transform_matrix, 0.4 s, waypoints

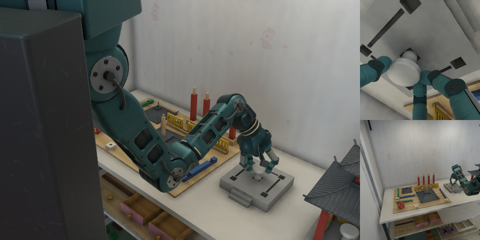R 510 -260 78, 27 -1 -96, 5 100 0, 26, tips 0 -51 153, 6 3 154, -6 3 154. Base. Camera -389 -316 732, 83 27 -50, 32 -95 2
matrix: -0.961 0.053 0.270 0.510 0.052 0.999 -0.013 -0.260 -0.270 0.002 -0.963 0.078; gripper: 0.026; thumb: 0.000 -0.051 0.153; index: 0.006 0.003 0.154; middle: -0.006 0.003 0.154
base: 0.000 0.000 0.000

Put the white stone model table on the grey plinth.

matrix: -0.962 0.057 0.267 0.509 0.055 0.998 -0.017 -0.260 -0.268 -0.002 -0.964 0.076; gripper: 0.028; thumb: 0.000 -0.039 0.151; index: -0.012 -0.007 0.143; middle: 0.012 -0.007 0.143
